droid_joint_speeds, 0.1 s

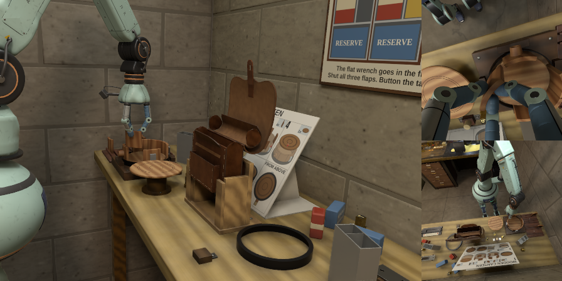R joints -17 17 120 -6 39 -11, 371 114 135, -3 -3 -100, 84 54 -4, 9, tips 0 -14 146, 10 6 145, -10 7 145. Torso joints 278. Base. Camera -121 -909 377, 60 77 -23, 79 -61 4

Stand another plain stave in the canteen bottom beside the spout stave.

[-0.01, 0.06, -0.01, -0.06, -0.02, 0.10, 1.00, 0.000, 0.000, 0.000, 0.000, 0.000, 0.000, 0.000, 0.000, 0.000, 0.000, 0.000, 0.000, 0.00]
